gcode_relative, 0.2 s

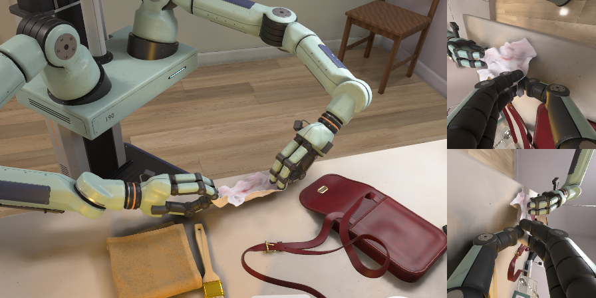R 577 -244 48, 63 73 -28, 21 19 96, 0, tips 0 -6 177, 15 5 178, -15 6 178. L 686 -80 34, -27 -72 -64, 26 59 -77, 0, tips 0 6 177, 15 -5 179, -15 -7 178. Camera 959 -828 790, -40 65 -64, 84 54 4

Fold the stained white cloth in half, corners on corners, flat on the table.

T1 G91 G1 X-2.6 Y-2.3 Z3.0 A3.1 B-3.2 C-0.2 S0.1
